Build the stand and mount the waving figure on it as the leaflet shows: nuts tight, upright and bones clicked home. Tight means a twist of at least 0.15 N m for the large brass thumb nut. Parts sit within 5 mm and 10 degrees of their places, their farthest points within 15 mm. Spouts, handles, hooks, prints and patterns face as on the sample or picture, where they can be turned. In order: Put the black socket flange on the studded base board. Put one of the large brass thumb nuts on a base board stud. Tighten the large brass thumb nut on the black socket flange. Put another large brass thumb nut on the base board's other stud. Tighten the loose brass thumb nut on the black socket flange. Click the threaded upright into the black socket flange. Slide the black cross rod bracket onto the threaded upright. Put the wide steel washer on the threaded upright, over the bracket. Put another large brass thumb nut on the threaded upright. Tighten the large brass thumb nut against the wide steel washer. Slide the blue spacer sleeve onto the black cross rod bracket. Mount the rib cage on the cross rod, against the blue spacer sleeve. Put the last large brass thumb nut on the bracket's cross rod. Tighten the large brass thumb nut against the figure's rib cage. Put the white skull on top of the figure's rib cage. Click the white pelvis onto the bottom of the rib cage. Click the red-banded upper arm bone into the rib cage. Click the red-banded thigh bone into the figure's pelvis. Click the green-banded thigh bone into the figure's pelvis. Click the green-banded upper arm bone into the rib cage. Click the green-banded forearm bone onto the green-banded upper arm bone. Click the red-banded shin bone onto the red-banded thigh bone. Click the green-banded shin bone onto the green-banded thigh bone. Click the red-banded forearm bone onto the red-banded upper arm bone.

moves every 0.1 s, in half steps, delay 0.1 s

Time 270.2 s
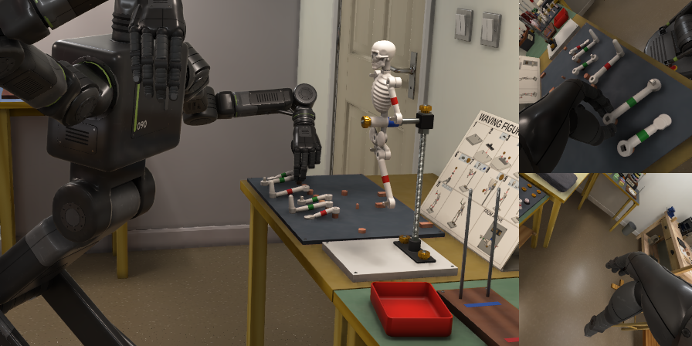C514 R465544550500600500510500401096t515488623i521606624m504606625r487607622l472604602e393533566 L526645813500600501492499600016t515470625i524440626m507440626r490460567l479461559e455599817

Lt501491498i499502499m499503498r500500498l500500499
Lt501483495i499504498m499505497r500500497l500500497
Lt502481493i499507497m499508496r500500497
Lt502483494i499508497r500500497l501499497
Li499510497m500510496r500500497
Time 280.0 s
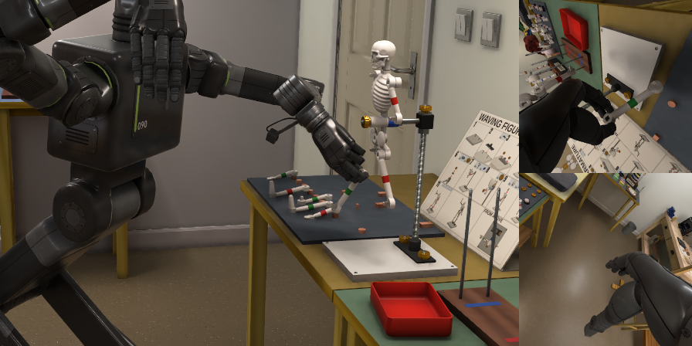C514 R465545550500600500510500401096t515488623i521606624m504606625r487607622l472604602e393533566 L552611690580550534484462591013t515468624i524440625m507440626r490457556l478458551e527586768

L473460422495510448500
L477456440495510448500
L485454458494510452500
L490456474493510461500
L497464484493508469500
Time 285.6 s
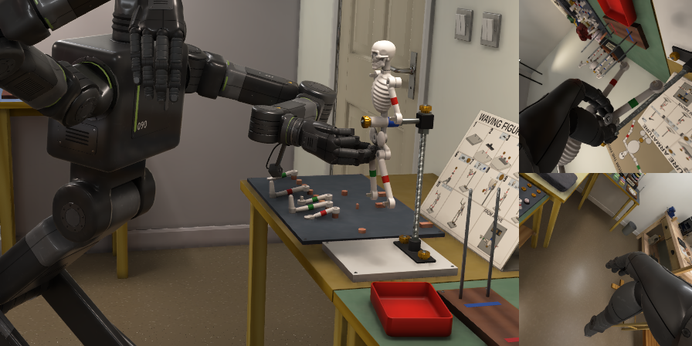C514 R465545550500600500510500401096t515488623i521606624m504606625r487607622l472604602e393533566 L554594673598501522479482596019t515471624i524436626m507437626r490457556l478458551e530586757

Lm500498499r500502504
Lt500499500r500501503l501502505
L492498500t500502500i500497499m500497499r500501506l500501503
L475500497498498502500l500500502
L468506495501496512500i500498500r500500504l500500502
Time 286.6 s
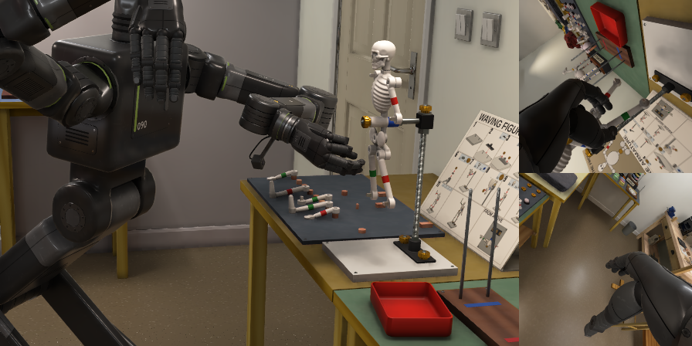C514 R465545550500600500510500401096t515488623i521606624m504606625r487607622l472604602e393533566 L546602673590531529479473594028t515475624i524432626m507432625r490459565l479460558e530589751

L492540557498488556500
L500538576496486554500
L510534590491486551500
L516534601488488548500
L518532611485488542500
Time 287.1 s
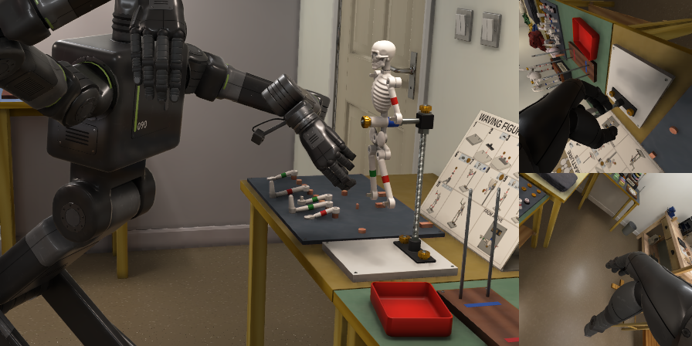C514 R465545550500600500510500401096t515488623i521606624m504606625r487607622l472604602e393533566 L545614691561571535483468593028t515475624i524432626m507431625r490459566l479460559e524590773

L514530618483488536500
L509528623481488533500
L503528624480488531500
L499528625479486527500
L495528626479486525500
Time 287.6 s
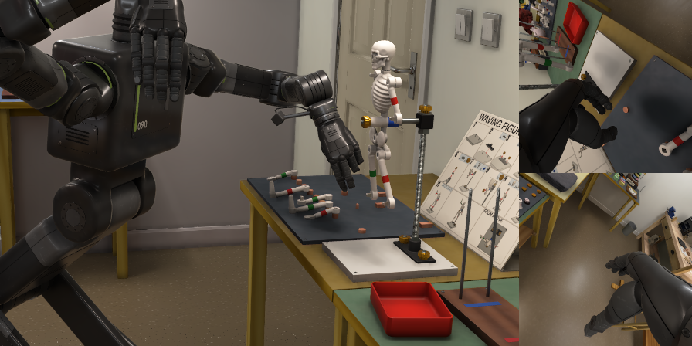C514 R465545550500600500510500401096t515488623i521606624m504606625r487607622l472604602e393533566 L547623721532591527482478596028t515475624i524432626m507431625r490459566l479460559e502577807

L491530627479486525500
L491528625478486523500
L489528617478486521500e428418528
L491526608478484519500e439444520
L492526592479486517500
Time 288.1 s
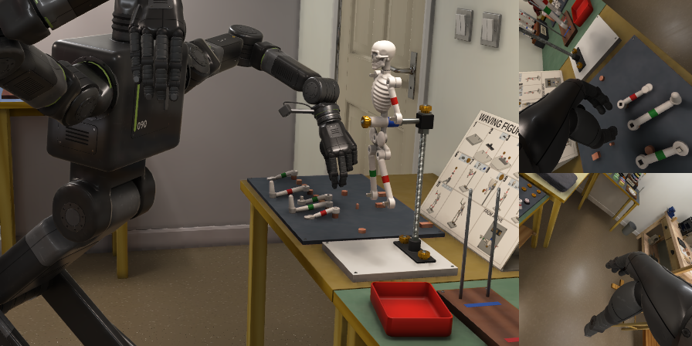C514 R465544550500600500510500401096t515488623i521606624m504606625r487607622l472604602e393533566 L544632752510599511473492596028t515475624i524432626m507431625r490459566l479460559e480554819

L490524576483488514500
L493524553486492511500
L496528529491496506500
L498524509497498503500
hold
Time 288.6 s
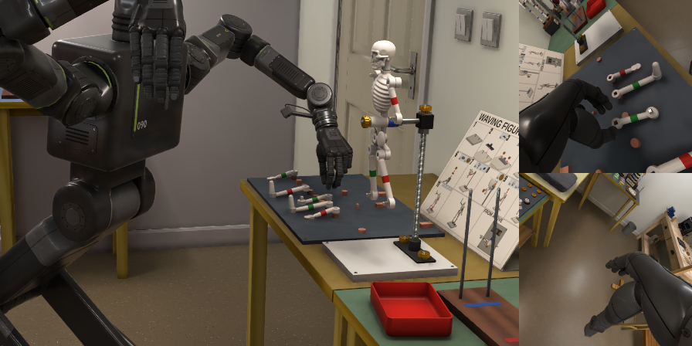C514 R465544550500600500510500401096t515488623i521606624m504606625r487607622l472604602e393533566 L542639767500600499465501594028t515475624i524432626m507431625r490459566l479460559e477553820

hold
L500498498
hold
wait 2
L501498496
hold
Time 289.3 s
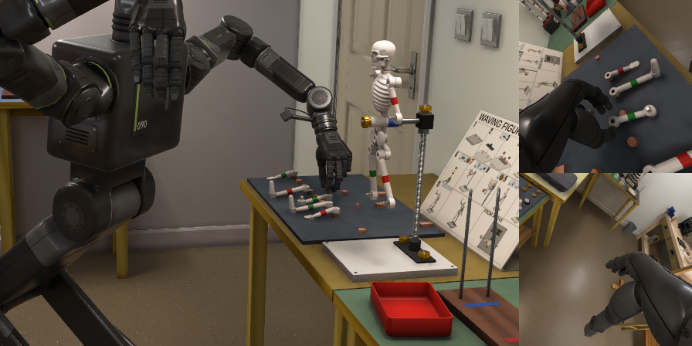C514 R465545550500600500510500401096t515488623i521606624m504606625r487607622l472604602e393533566 L542639767500600499465501594028t515475624i524432626m507431625r490459566l479460559e477553820

hold
hold
L502512500
L504524499500502500500t500499500i500501500
L504528499m500501500
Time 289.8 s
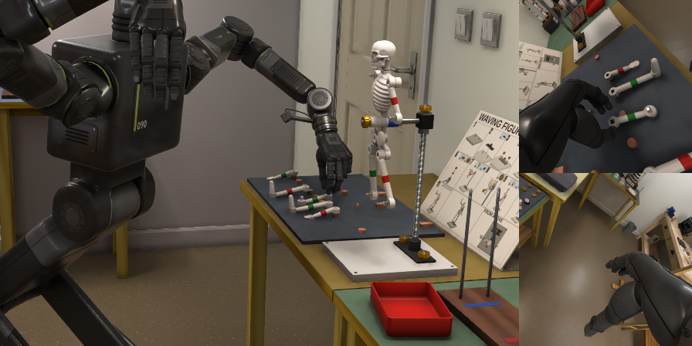C514 R465545550500600500510500401096t515488623i521606624m504606625r487607622l472604602e393533566 L542642767500600499465501594028t515475624i524432626m507431625r490459566l479460559e478554820

L502526500
hold
L500504500
hold
Lt500495500i500506500m500505500
hold
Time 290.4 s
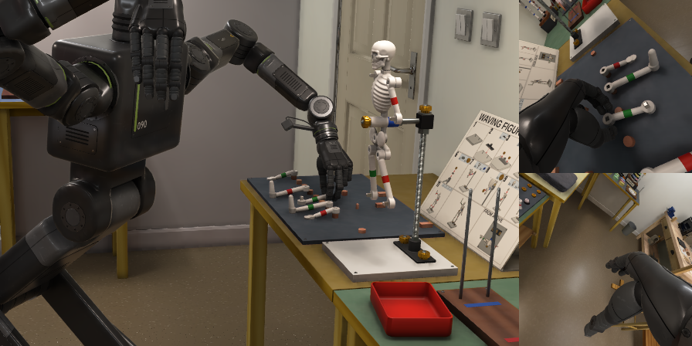C514 R465545550500600500510500401096t515488623i521606624m504606625r487607622l472604602e393533566 L543645767500600499466501594026t515474624i524433626m507433625r490459566l479460559e479556820

Lt500495500i500506500m500505500
Lt500496500i500506500m500505500
Lt500501500i500506500m500505500
Lt500497499i500503499m500501499
Lt501489497i499504498m499502498r500500498l500500499
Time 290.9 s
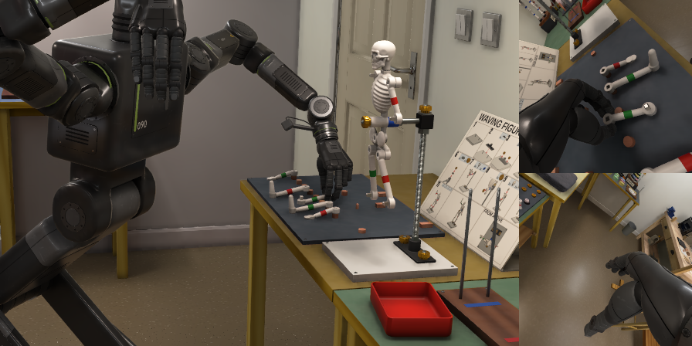C514 R465545550500600500510500401096t515488623i521606624m504606625r487607622l472604602e393533566 L543645767500600499466501594016t515471625i524441626m507440626r490459566l479460559e480556820

Lt502485496i499505498m499503498r500500497l500500497
Li499505498m500504498
Li499506498m500506498r500500497l501500497
Li498507498r500500497
Ll501499498
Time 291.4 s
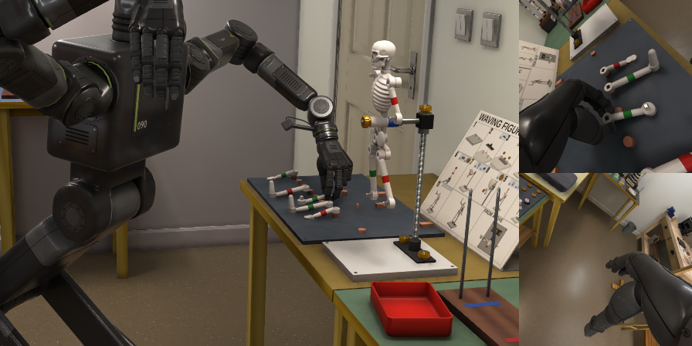C514 R465545550500600500510500401096t515488623i521606624m504606625r487607622l472604602e393533566 L543645767500600499466501594013t515468624i524441626m506439625r490459562l479460556e479556820

Lr500500497l500500498
L500488498t501487496i499507497l500500498
L502470498r500499497l500500498
L501452487505506497500t501486496m500506498l500499498
L502440471513518493500i498507498
